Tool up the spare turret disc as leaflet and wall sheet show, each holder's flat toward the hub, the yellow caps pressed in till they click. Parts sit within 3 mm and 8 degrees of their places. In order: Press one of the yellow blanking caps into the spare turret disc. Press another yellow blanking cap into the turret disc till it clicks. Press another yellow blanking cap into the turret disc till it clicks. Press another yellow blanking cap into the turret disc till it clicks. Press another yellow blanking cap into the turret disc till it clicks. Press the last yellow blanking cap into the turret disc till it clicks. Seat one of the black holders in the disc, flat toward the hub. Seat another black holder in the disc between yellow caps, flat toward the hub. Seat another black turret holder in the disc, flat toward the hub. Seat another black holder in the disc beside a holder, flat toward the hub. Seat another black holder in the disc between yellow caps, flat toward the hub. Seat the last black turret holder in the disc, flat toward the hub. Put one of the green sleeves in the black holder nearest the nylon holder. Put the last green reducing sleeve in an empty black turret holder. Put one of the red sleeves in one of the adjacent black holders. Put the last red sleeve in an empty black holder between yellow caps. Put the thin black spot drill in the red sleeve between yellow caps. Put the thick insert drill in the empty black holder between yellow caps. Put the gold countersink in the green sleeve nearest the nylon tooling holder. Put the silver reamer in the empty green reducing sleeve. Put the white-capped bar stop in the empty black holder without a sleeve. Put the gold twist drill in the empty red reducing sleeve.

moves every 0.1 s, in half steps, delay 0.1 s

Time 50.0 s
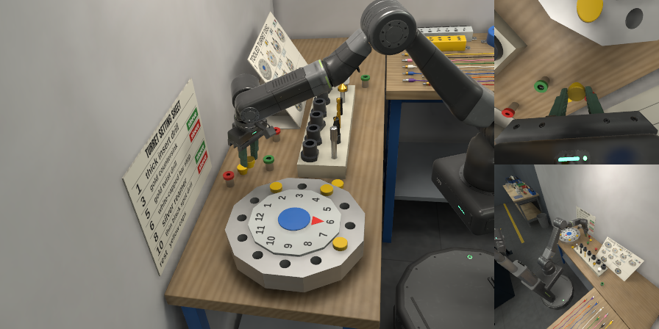C537 R475701513491599509427499432032e565605499

R522468400500526498500
R522470400500526498500
R522472400498524500500
R524472400498524500500
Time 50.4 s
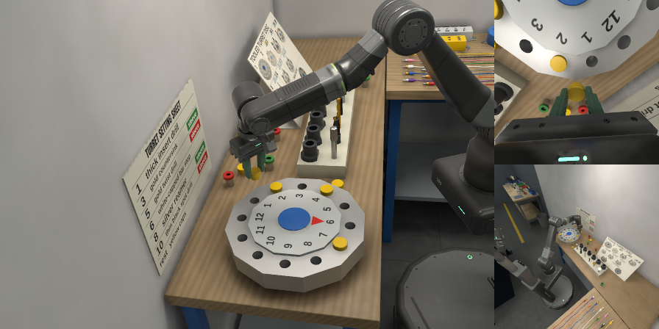C537 R480694491493599511415500447032e570602489

R523472402500526500500
R522472400500526500500
R522474400500526500500
R524478400500526500500
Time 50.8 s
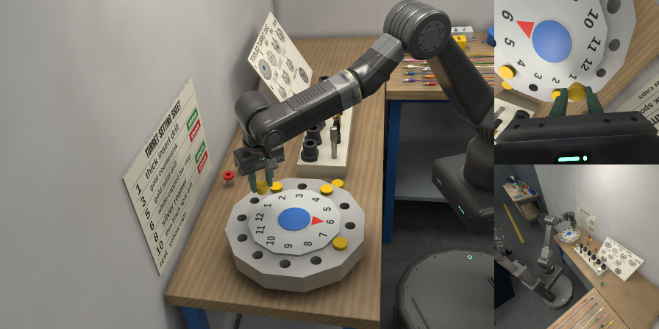C537 R485688466495599512405500468032e574602479

R522482400500524500500
R522488399500524500500
R524496398500526500500
R524508400500526500500
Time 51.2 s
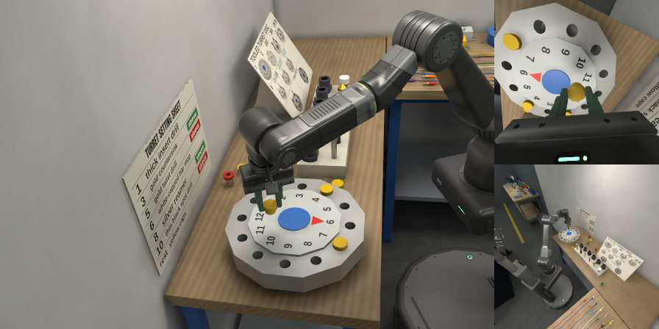C537 R490686443498599514401500487032e576605468

R522520407500524500500
R517540424500522500500
R516556443500518500500
R509556467500512500500
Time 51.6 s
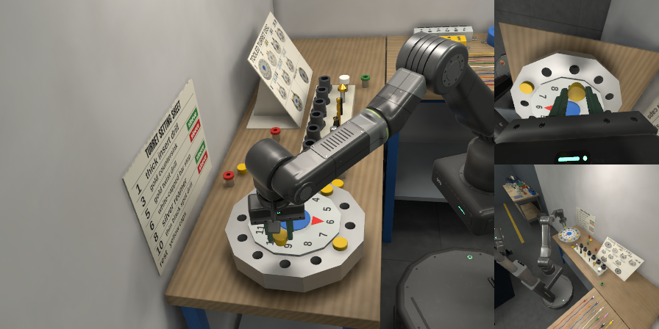C537 R493695429500599515400500501032e574612458

R505544487
R502524498
R502504502
hold
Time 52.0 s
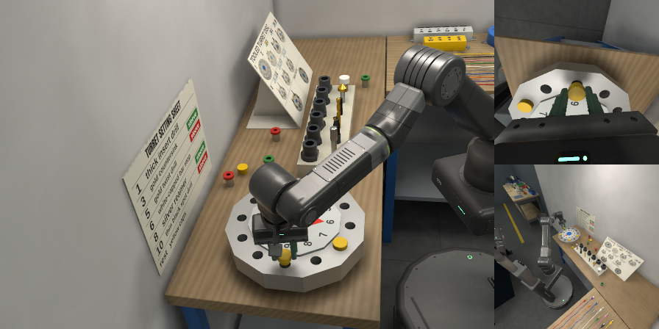C537 R494701426501599515400500504032e573615456

hold
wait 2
R501498506
hold
R501498506
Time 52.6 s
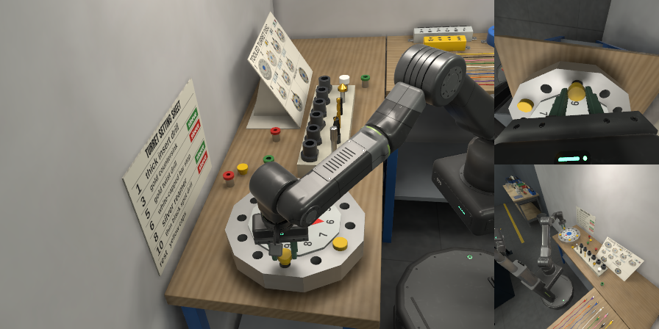C537 R494701427501599515400500503032e573614456

R501498504
hold
hold
R500506500
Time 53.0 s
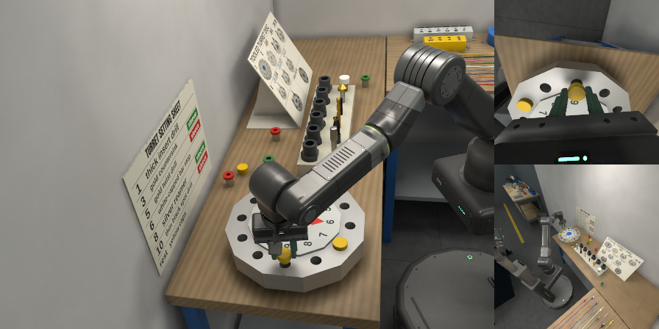C537 R494701427501599515400500503032e573614456

R500512500500502502500
R500516500
R502514502500500500500
R502516502
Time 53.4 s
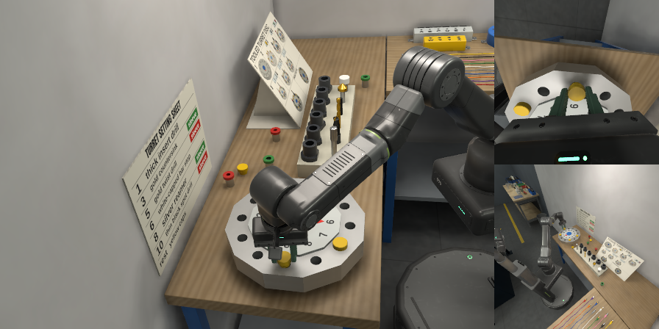C537 R493704427500599515400499504032e572616455

R502520502
R500526502
R500518502
hold
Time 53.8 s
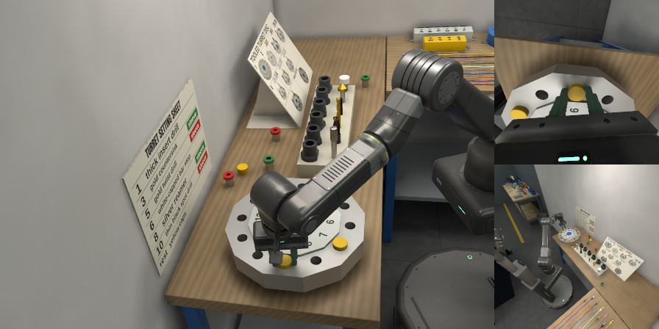C537 R493706427500599515400500504032e571617455

hold
R502508502
R502498502
R502494502
hold
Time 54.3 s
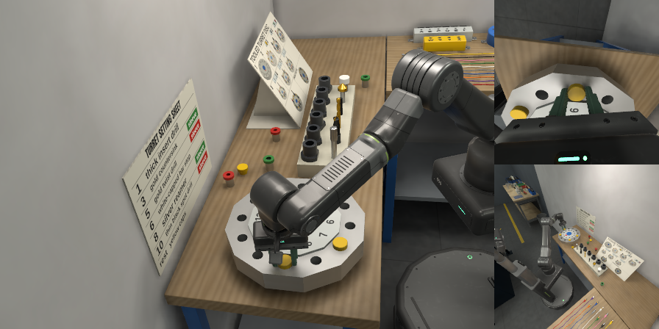C537 R493706427501599515400500504032e572617455

hold
R502496502500500500513
hold
hold
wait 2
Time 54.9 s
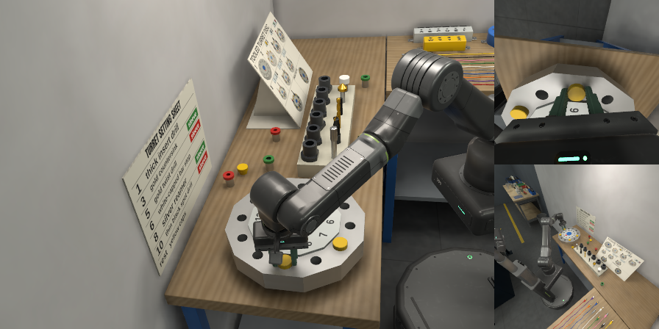C537 R493706427500599515400500504045e572616455

R500498502
R500498502
R500496502
R500484502
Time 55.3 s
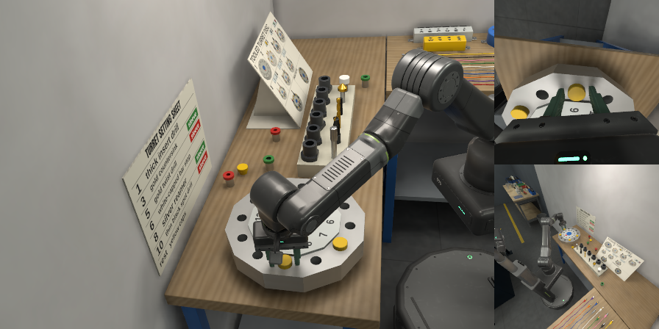C537 R493706427501599515400500504045e572616455

R502472508500498500500
R497464530500490500500
R489466552498482498507
R485476569497474497500
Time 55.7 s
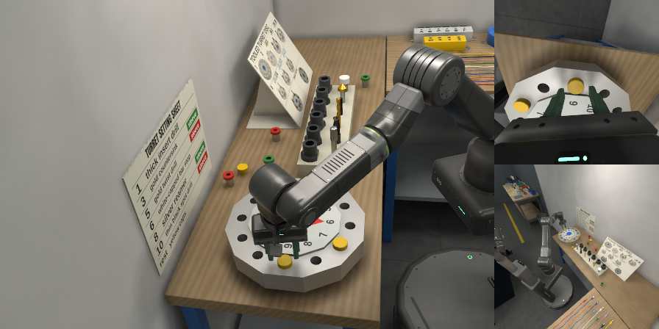C537 R492700431500599515400500499045e573613459

R485488577497468495500
R483496580497466495500
R482500580497466497500
R482502580497466497500
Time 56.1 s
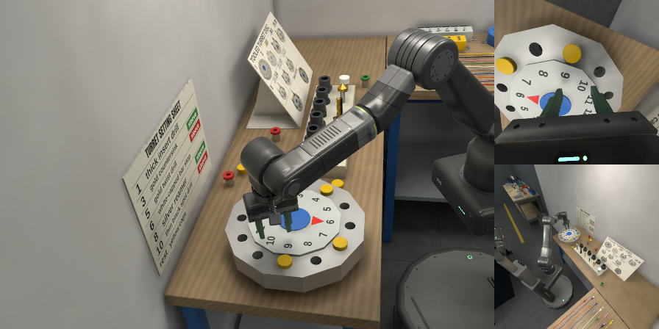C537 R488698447500599512403503475052e571609468

R483500580497466497500
R483500580497466497500
R483502580497466497500
R483504580497466497500
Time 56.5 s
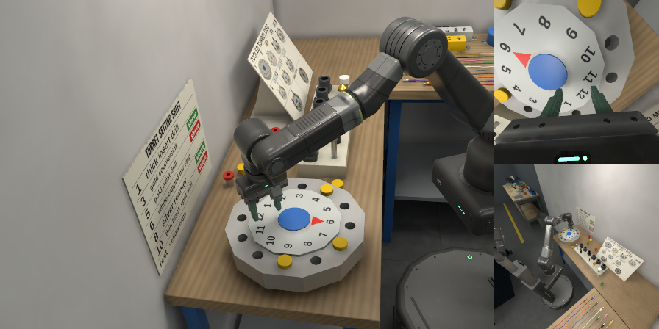C537 R484699465500600510413505450052e569607477

R483502580497466497500
R483500580498466498500
R483502580498466498500
R483502578498466498500
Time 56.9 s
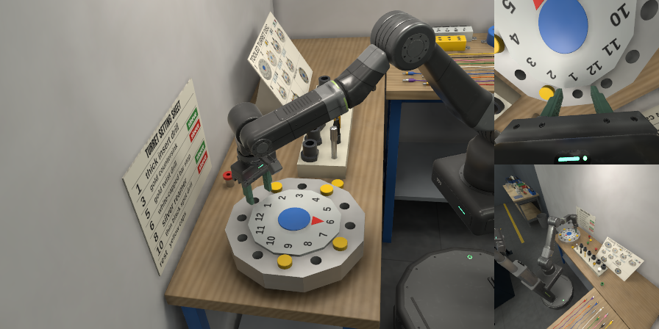C537 R480700482500600507430505429052e566607486

R483502578498466498500
R483502578498466498500
R483502578498466498500
R483502578498466498500
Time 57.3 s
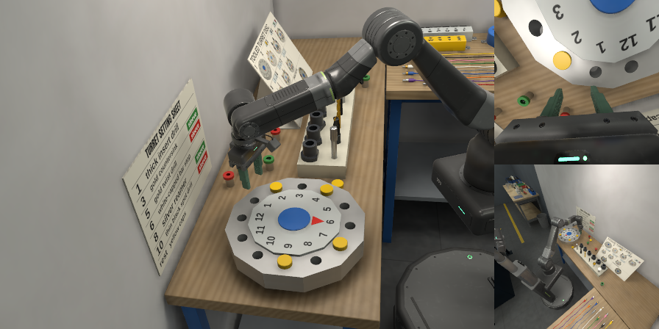C537 R475701502500600505454504411052e562609494

R483502580498466498500
R483506578498466498500
R483508578498466500500
R483512576498466500500
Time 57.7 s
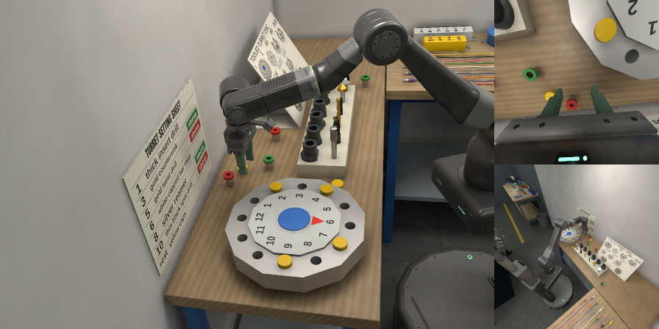C537 R471702519500600502479502402052e558613503

R485518575498466500500
R486526571498470500500
R488534562498474500500
R493540541500482500500
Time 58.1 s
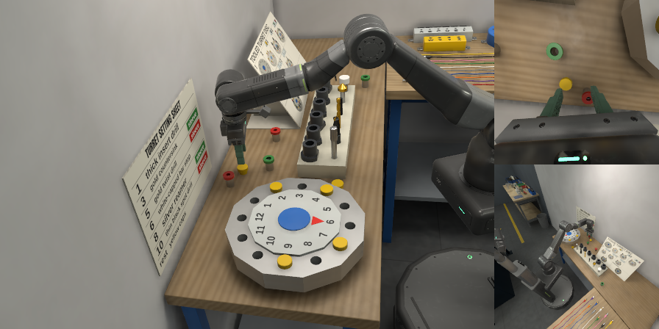C537 R468707533499600501499501400052e553620512

R497536521500492500500
R499520506
hold
hold
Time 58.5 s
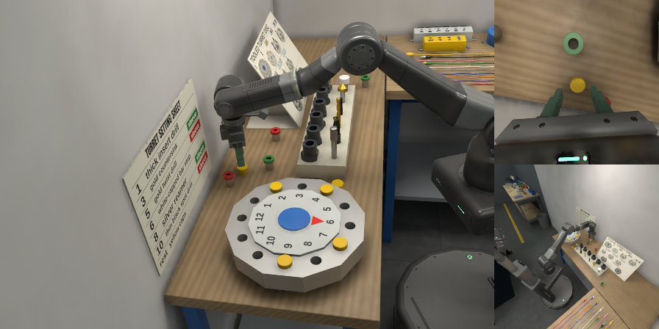C537 R467713538500600500506500400052e551623514

hold
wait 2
R503500497
hold
R503498497
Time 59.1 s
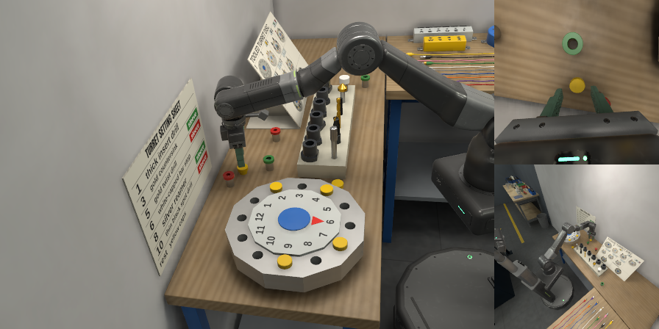C537 R467714537500600500505500400052e551623513

hold
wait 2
R502514498500498500500
R502532498
R502536498
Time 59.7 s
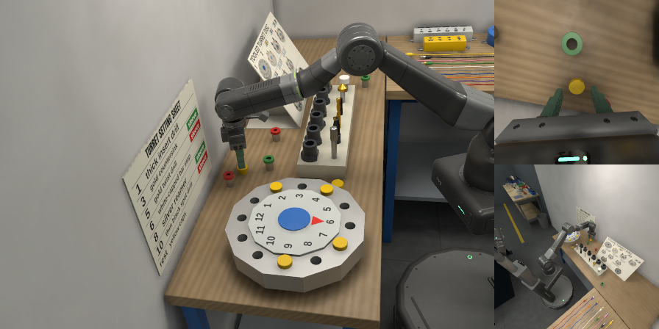C537 R467717537500600500506500400052e550625513

R500526500500500500466
R502514500
R502508500
hold
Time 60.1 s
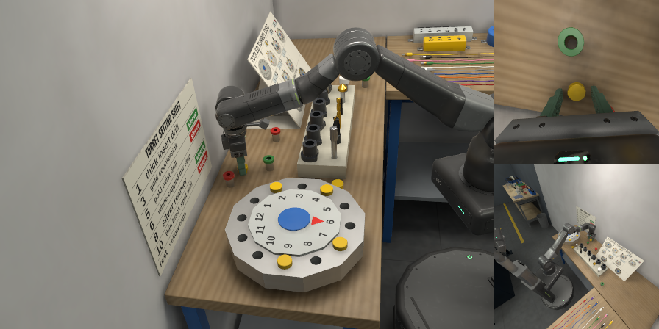C537 R467721537500600500506500400052e549627514

hold
hold
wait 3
R502490500
R503478497
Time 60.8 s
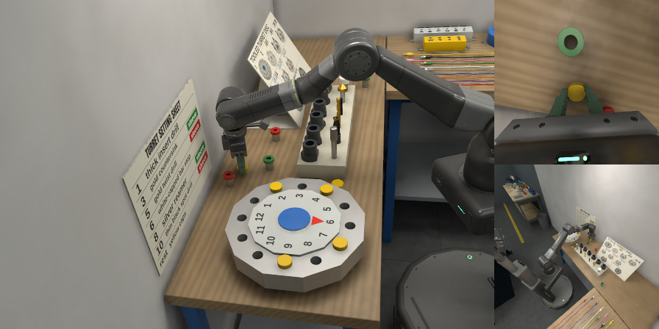C537 R467722537500600500506500400032e549627514

R503460487
R504444472
R502438448
R503444425
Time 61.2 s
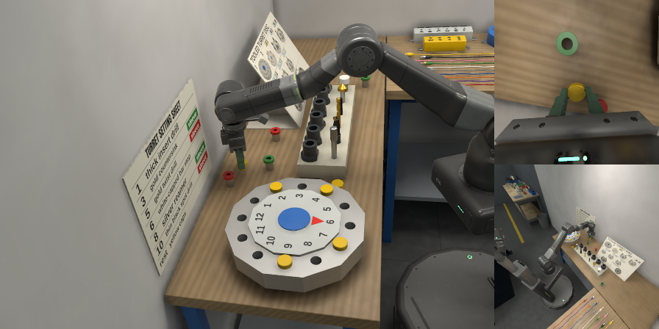C537 R467712533500600500506500400032e552621510

R504454411500498500500
R505462406
R505470405
R504474403
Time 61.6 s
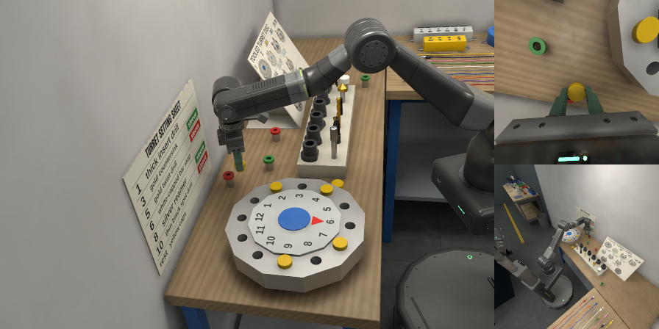C537 R467703514500600500507500400032e556617500

R506476402
R506478402
R504480403500498500500
R504480403
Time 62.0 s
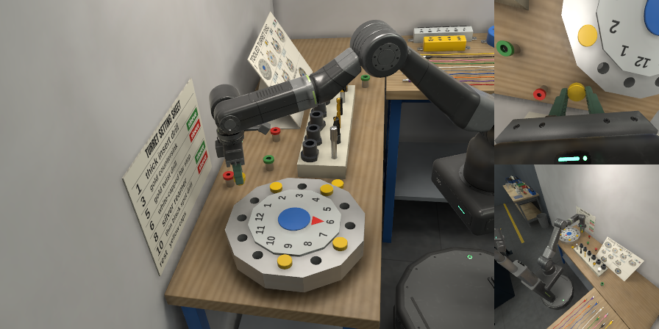C537 R468697489500600501508501400032e558615489

R504480403
R504482403
R504488403
R504494403
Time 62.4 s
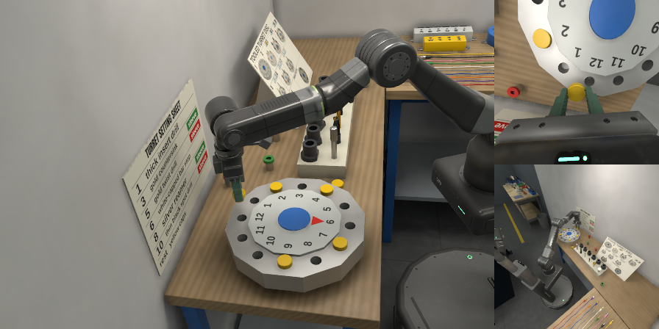C537 R468694470500600501508501400032e559618479

R504508411498498500500
R505520425
R503528452
R503532477
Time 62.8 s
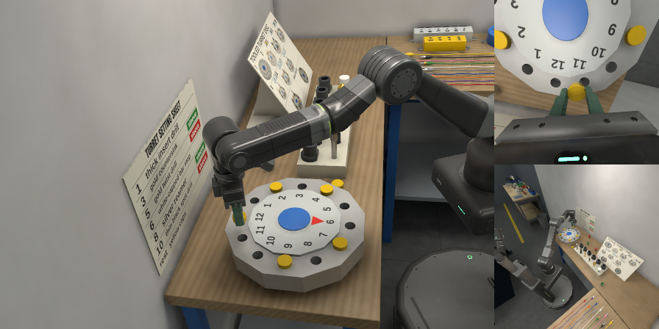C537 R469698451500600500509500400032e558623471

R501520494
hold
R502498502
hold
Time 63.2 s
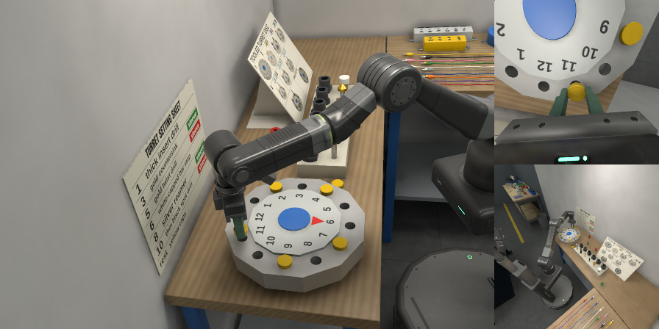C537 R469701450500600500509500400032e558623470

hold
hold
hold
R501498504
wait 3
R503506503
R503514503
